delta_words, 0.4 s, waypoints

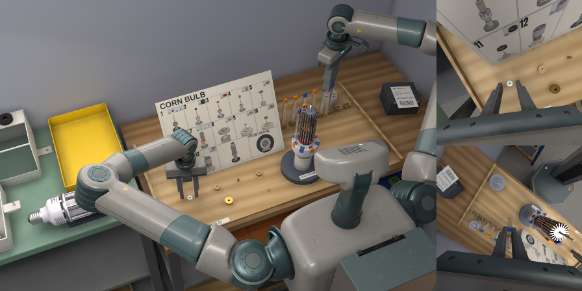R 337 1167 1264, 0 100 0, -65 0 -76, 13. L -132 1431 1025, 0 100 0, 99 0 11, 37. Base. Camera 1468, -2 76 65, 100 2 0

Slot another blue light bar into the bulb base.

R left 35 up 14 near 42 cw 57 close 5 L right 0 B500500500
